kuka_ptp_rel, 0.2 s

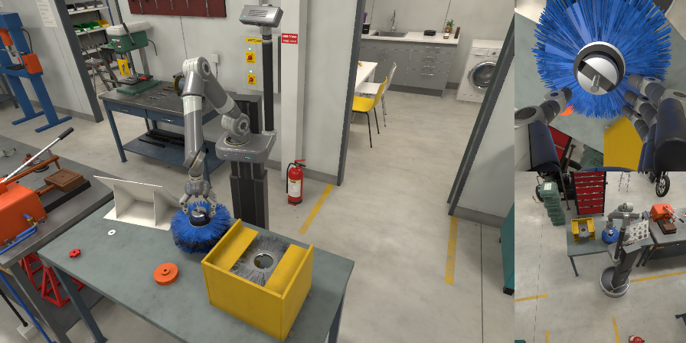R joints 31 27 29 124 -39 37 -101, 503 -54 215, 4 -5 -100, -36 93 -6, 88, tips 0 -59 176, 30 53 178, 0 52 178, -30 51 178. Torso joints 963. Base. Camera 1552 553 1192, -80 -24 -55, -26 96 -4

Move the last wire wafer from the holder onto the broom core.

PTP_REL {A1 -8.87, A2 -1.79, A3 -2.94, A4 0.03, A5 -6.53, A6 -0.87, A7 8.30}
GRIP(70.7)
SET_thumb({thumb_x 0.0, thumb_y 5.7, thumb_z 0.1})
SET_index({index_x 0.0, index_y -7.2, index_z 0.0})
SET_middle({middle_x 0.0, middle_y -7.3, middle_z 0.0})
SET_ring({ring_x 0.0, ring_y -7.1, ring_z 0.0})
